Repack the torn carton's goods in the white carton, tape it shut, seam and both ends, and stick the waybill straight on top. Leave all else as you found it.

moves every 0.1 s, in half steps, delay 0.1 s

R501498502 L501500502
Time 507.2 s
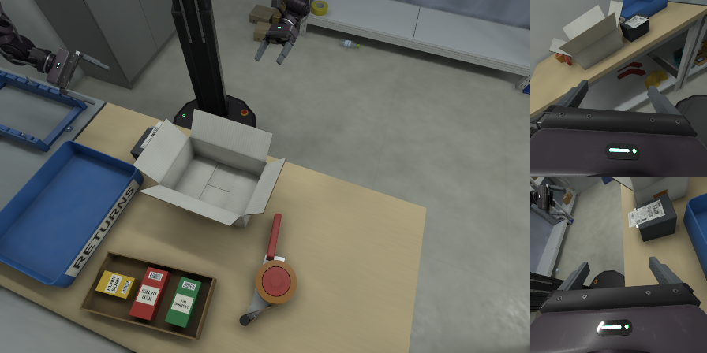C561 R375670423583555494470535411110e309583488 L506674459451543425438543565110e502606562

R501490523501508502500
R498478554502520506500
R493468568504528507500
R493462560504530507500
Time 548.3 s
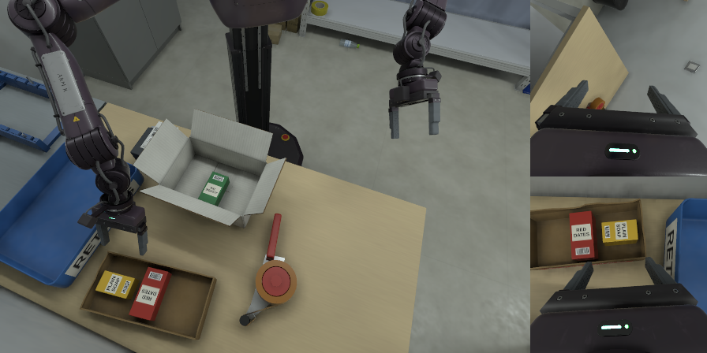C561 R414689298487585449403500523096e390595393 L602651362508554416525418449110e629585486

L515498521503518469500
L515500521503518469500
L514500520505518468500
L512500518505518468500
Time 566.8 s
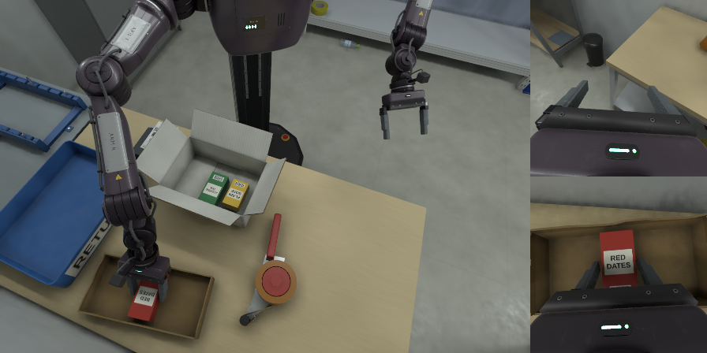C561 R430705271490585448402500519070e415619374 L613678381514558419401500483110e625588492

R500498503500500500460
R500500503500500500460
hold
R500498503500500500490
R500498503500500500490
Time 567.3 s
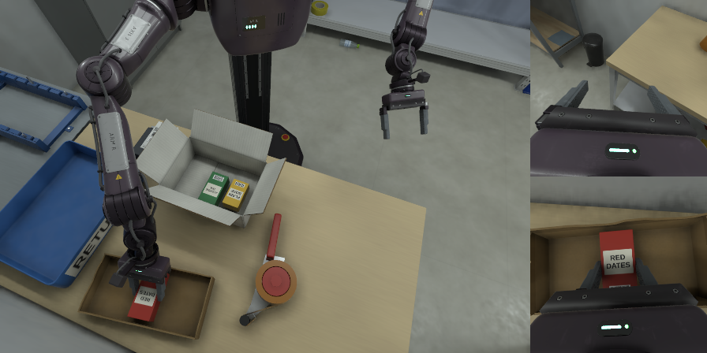C561 R430705271489585448402500519058e415619374 L613678381514558419401500483110e625588492

R500498503499500498490
hold
hold
R500498503500500500500
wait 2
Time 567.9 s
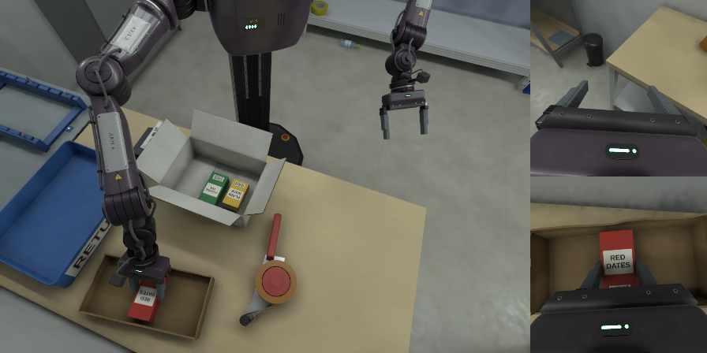C561 R430705271490585448402500519058e415619374 L613678381514558419401500483110e625588492

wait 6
R498498504
hold
hold
R501464504
R505428506
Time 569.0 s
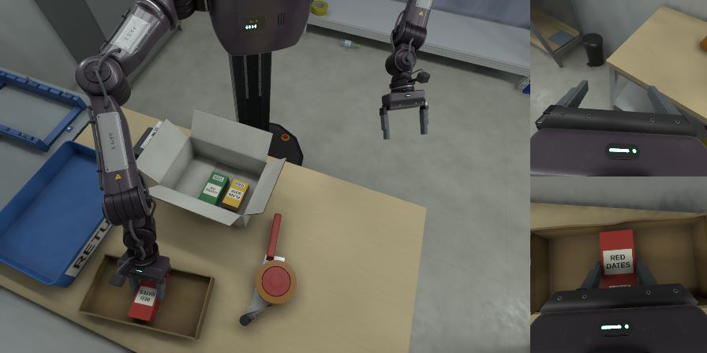C561 R430705271490585448402500519058e414619374 L613678381514558419401500483110e625588492

R521412513500494500500
R539414525500486500500
R554414531500482500500
R562414534500478500500
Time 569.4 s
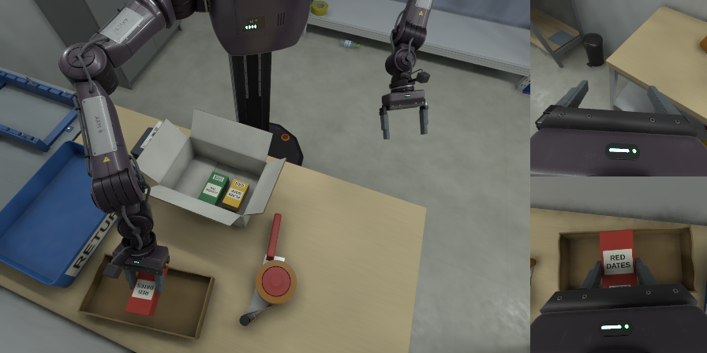C561 R434689274493585447401500514058e408612377 L613678381514557419401500483110e625588492

R567418538500478500500
R569422539500478500500
R574428543500478500500e502470499
R577432546499478498500e503472497
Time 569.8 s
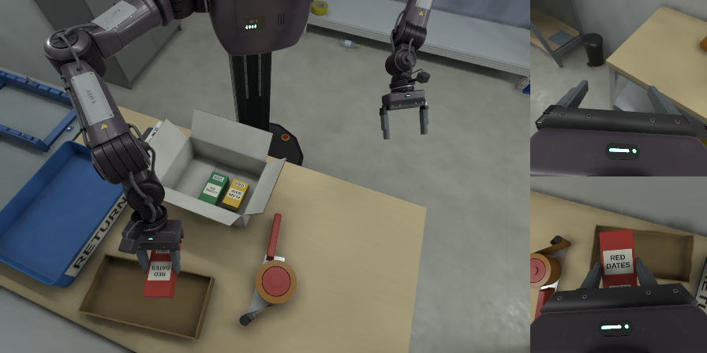C561 R449671282501585447400500498058e404605379 L613678381514558419401500483110e625588492

R579438546500478500500e511480494
R582444549502478499500e515478493
R587450550502478499500
R587454553500478500500
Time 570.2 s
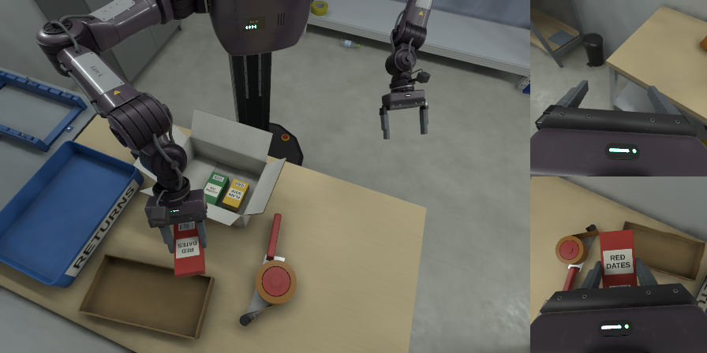C561 R468657293511585448402500479058e406599378 L613678381514557419401500483110e625588492

R587452553500478500500
R587454553500478500500
R587454553499478498500
R582458549499478498500e535470486
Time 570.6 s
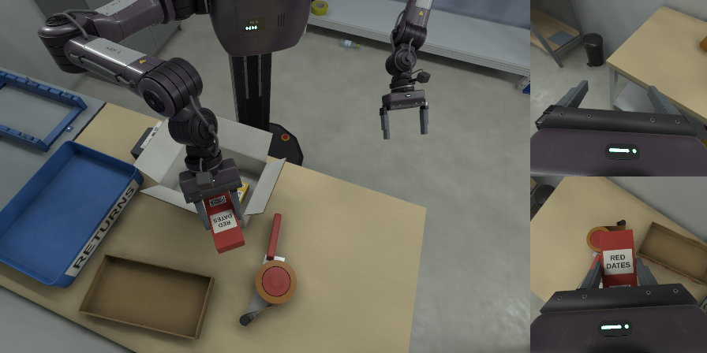C561 R486648303519585450406500465058e410596376 L613678381514557419401500483110e625588492

R548472530
R513490513500496500500
R497500503
hold
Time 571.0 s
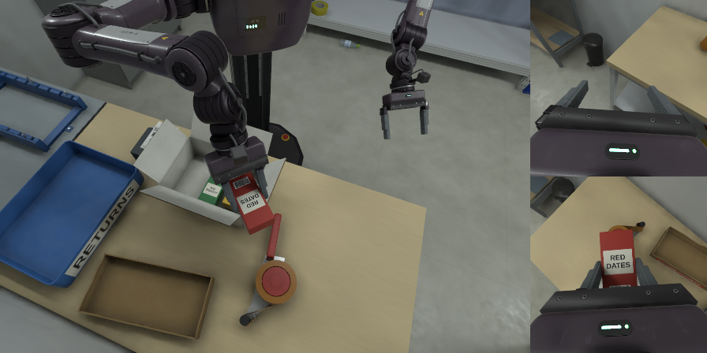C561 R498642310524585452410500455058e415591374 L613679382514558419401500483110e625588491

hold
hold
B500501498
B500505492
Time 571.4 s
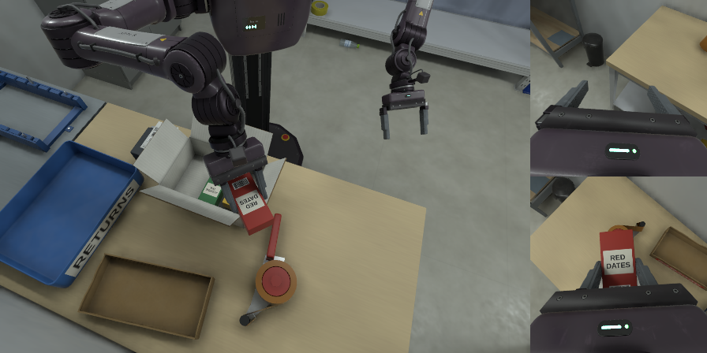C561 R497642310524585452411500455058e415591375 L613678381514558419401500483110e625588492

B500511482
B500517473
B500522465
B500527457
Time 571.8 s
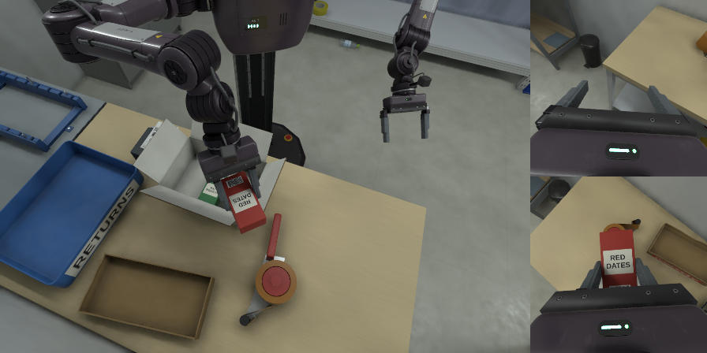C561 R493643311521585451408500460058e414591380 L612678377510558419401500488110e630588486

B500532448
B501536441
B501540436
B501542432
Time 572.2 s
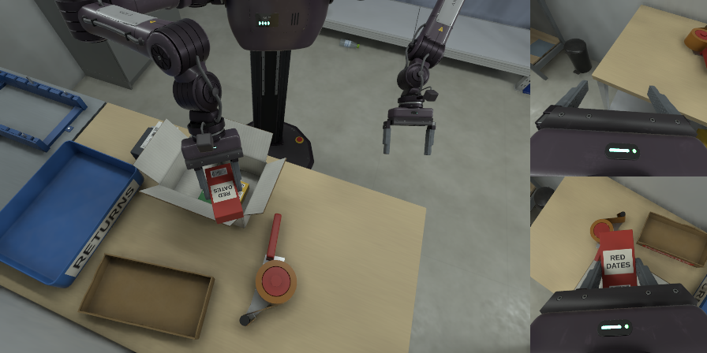C561 R481642317514585448403500475058e414591397 L610678363497557418400500504110e644588468

B502545427
B502547424
B502548421
B502549420
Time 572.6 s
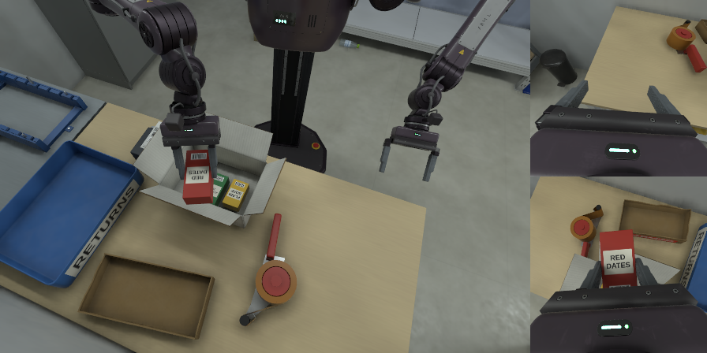C561 R467642327502585447400500497058e419592420 L602678344479557421403500526110e659588439

B502549421
B502548423
B502546425
B502544428
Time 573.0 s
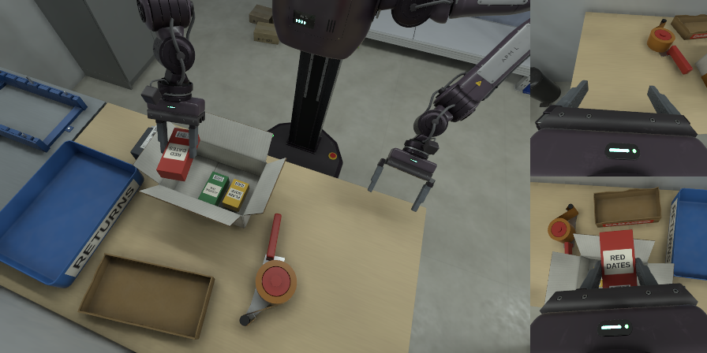C561 R454642343489585448402500521058e430592445 L589678325460557428413500549110e667588404

B502542432
B501538438
B501534444
B501530451
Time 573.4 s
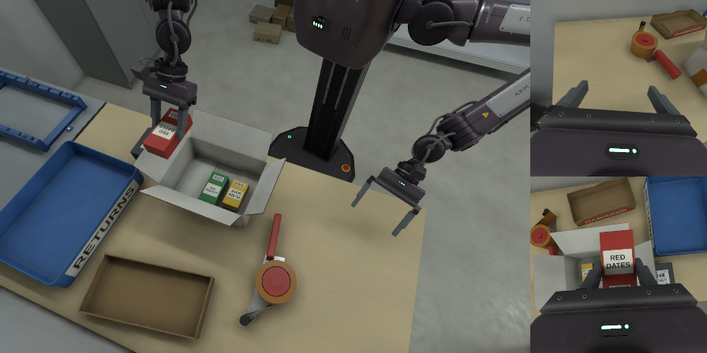C561 R446642358478585452409500541058e444592462 L574679312446558439425500566110e667588373

B500526459
B499521466
B500515475
B500509485
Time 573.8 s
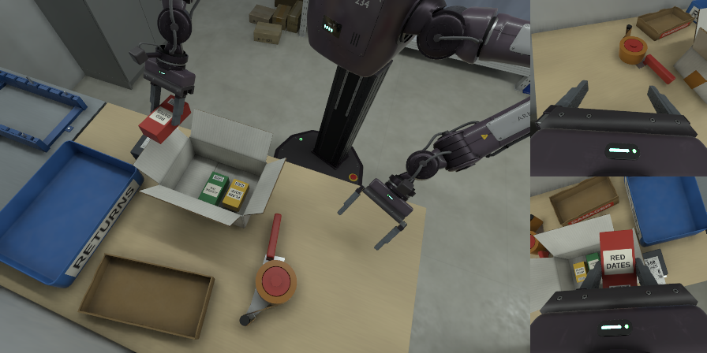C561 R442643368472585455415500553058e455592472 L564679306438558446434500575110e664588353

B500504494
hold
hold
hold
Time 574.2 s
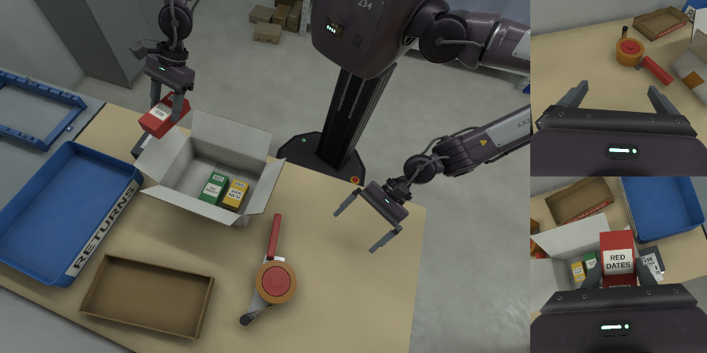C561 R442643370470585456417500556058e457592474 L561678305437558448436500577110e663588349

hold
R512528480500492500500
R521558459500484500500
R525568451498482501500
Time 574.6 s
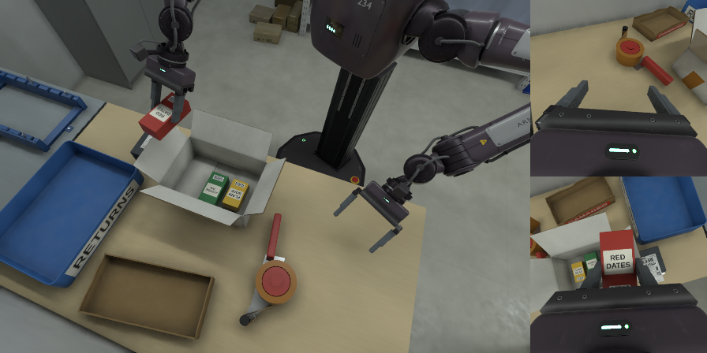C561 R443647367473585455415500552058e457594470 L562678305437557448436500577110e663588350

R525566451498482501500
R527566454498482501500
R525560458498484501500
R515536477499490498500
